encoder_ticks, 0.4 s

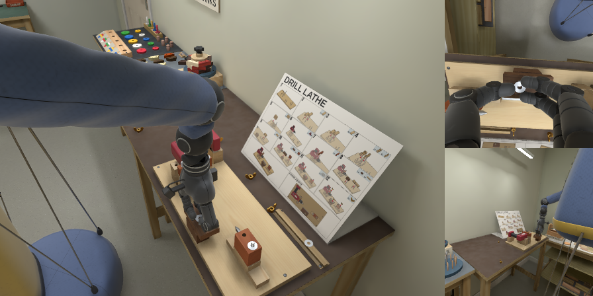R joints 87 86 -119 113 -60 -13 26, 471 -630 97, 0 0 -100, 5 100 0, 8, tips 0 -18 159, 15 12 160, -15 13 160. Torso joints 938. Base. Camera 244 -1098 749, 41 66 -63, 85 -53 0
3036,3027,698,3330,1360,1906,2347,8,0,-18,159,15,12,160,-15,13,160,938,0,0,2048

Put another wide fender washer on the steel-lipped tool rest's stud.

3024,3021,695,3321,1376,1904,2343,6,0,-17,159,15,11,160,-15,12,160,938,0,0,2048
